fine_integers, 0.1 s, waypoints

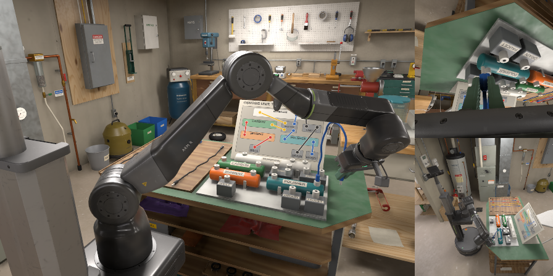R 448 -534 1037, 52 34 -78, -56 83 -1, 11. Base. Camera -433 -467 1445, 86 37 -33, 39 -92 -2
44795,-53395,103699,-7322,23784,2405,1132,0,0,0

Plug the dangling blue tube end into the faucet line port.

45509,-49042,104396,-7293,23773,2471,0,16,11,1
